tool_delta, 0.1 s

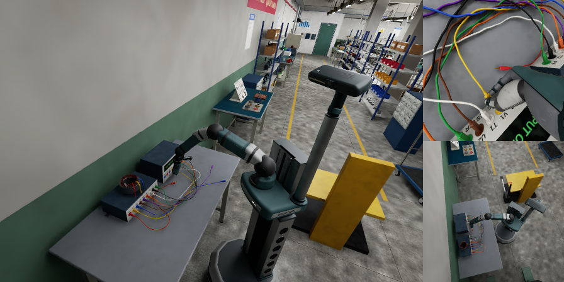R -175 1053 1285, -4 72 69, -30 65 -70, 1, tips 16 36 124, 16 58 126, 6 45 63. Base. Camera 1108, 4 51 86, 100 -8 0

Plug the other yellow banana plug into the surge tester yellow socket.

R497501501499499496499t501508498i501492498m500500500 B500500500
